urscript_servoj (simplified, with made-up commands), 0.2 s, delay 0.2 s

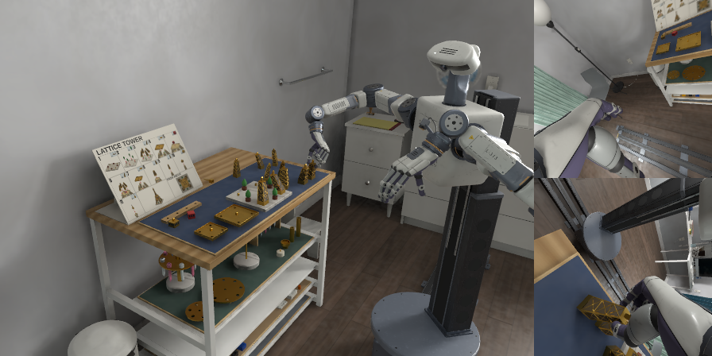R joints 57 90 -68 105 120 -71 -142, 422 -405 89, 53 18 -83, -68 68 -29, 13, tips 15 27 124, 15 66 125, 6 44 74, -10 40 65, -21 39 59. L joints 19 82 16 131 83 -94 39, 406 363 299, 0 0 -100, -100 0 0, 96, tips 15 12 123, 21 -106 124, 4 -106 125, -13 -107 122, -28 -104 102. Torso joints 656. Base. Camera 975 1350 806, -18 -90 -40, -98 19 1
right: servoj([0.9869, 1.5687, -1.1921, 1.8356, 2.1030, -1.2421, -2.4846])
right: rq_move(220)
right: set_thumb([0.015, 0.027, 0.124])
right: set_index([0.015, 0.066, 0.125])
right: set_middle([0.006, 0.044, 0.074])
right: set_ring([-0.010, 0.040, 0.065])
right: set_little([-0.021, 0.039, 0.059])
left: servoj([0.3386, 1.4240, 0.2748, 2.2913, 1.4420, -1.6362, 0.6741])
left: rq_move(0)
left: set_thumb([0.015, 0.012, 0.123])
left: set_index([0.021, -0.106, 0.124])
left: set_middle([0.004, -0.106, 0.125])
left: set_ring([-0.013, -0.107, 0.122])
left: set_little([-0.028, -0.104, 0.102])
set_torso([0.656])
set_base([0.000, 0.000, 0.0000])

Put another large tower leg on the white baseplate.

right: rq_move(255)
right: set_thumb([0.015, 0.032, 0.125])
right: set_index([0.015, 0.061, 0.126])
right: set_ring([-0.010, 0.040, 0.067])
right: set_little([-0.021, 0.038, 0.060])
left: servoj([0.3389, 1.4247, 0.2738, 2.2911, 1.4422, -1.6352, 0.6743])
set_base([0.000, 0.000, 0.0003])
